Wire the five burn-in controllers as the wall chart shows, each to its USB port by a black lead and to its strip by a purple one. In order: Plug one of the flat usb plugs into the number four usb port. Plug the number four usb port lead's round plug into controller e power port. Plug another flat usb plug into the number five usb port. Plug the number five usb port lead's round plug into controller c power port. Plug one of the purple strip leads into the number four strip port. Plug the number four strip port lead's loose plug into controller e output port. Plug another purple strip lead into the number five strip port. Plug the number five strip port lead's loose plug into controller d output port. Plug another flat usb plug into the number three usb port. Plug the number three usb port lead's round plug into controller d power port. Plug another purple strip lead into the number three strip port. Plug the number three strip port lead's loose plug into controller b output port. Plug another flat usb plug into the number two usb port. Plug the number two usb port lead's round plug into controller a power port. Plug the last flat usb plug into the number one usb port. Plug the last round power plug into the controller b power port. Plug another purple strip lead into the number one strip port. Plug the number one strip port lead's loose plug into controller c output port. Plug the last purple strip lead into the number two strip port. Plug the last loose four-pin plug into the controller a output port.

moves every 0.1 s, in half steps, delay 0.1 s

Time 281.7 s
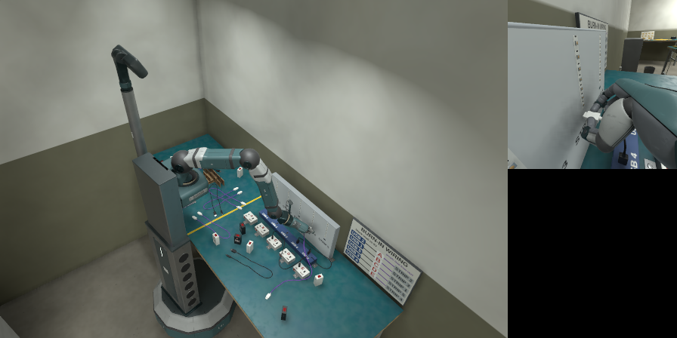C540 R580876567558572539561493421003t518535606i518561609m506545563e498761574

R488502500495498495500
R505500495493498493500t503524483i506473479
R511500494493498493500t503521487i506476483m500501499
R509502497495498495500t502517489i505479486m500501498
R504500503t501514492i503483489
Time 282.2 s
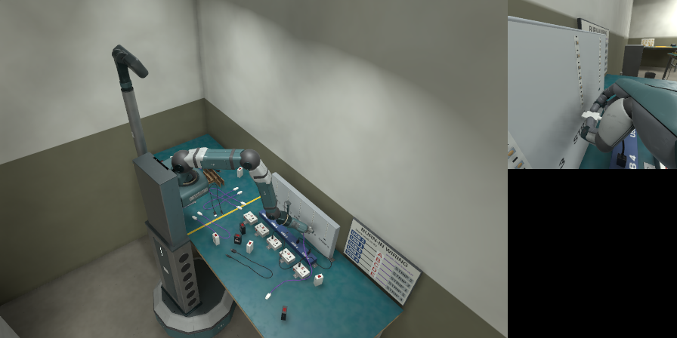C540 R580876566561571536562486423004t518534606i518560609m506546562e499763574

R503498507t501512493i503484491
R505500507t502515491i504482488m500500501
R505502509500498500500t502517490i502479487
R502500511t504520489i503477484
Rt504522486i505474481
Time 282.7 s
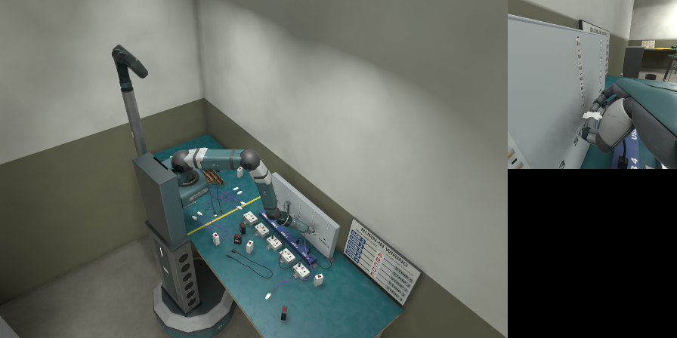C540 R581876567561570536562485423004t516534605i518561610m506546562e499763574

R503502507t505525484i506472478
Rt505526483i507472477
hold
Ri507471477
hold
hold
